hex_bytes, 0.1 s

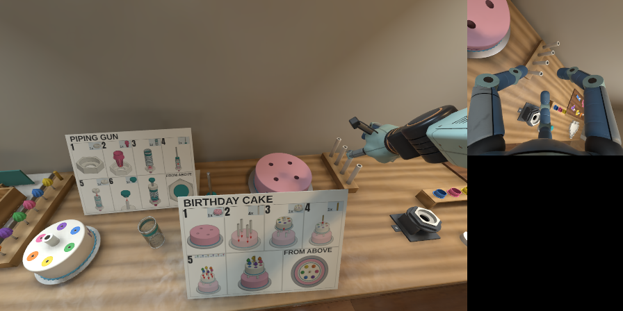R 391 362 433, 19 69 70, 90 -41 17, 52, tips 0 -40 147, 27 15 147, -27 15 147. Base. Head -6 42. Camera 1445, 0 67 74, 100 0 0

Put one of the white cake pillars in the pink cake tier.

7BC83B8AC8547A1759BCD80083C8008288108017D9810801800800800800800
